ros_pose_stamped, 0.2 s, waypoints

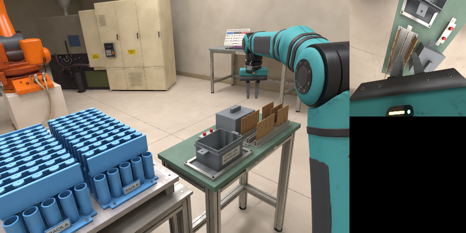R 368 -680 193, 0 0 -100, 98 22 0, 24. Camera 211 358 536, 43 -82 -38, -90 -44 -8
pose: {position: {x: 0.3676, y: -0.6799, z: 0.1933}, orientation: {x: -0.625, y: -0.781, z: -0.001, w: 0.002}}
gripper: {position: 0.0236}

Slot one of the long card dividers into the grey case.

pose: {position: {x: 0.3721, y: -0.7049, z: 0.1737}, orientation: {x: -0.703, y: -0.711, z: -0.001, w: 0.003}}
